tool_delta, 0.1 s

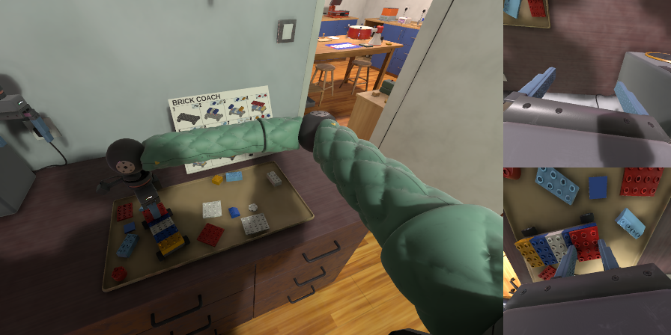R -300 530 400, 0 100 0, -62 0 78, 41. L -650 345 505, 0 100 0, -98 0 -21, 110. Camera 607, 0 66 75, 100 -1 0

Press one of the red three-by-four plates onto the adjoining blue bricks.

R500499508500500500460 L500500500500500500500
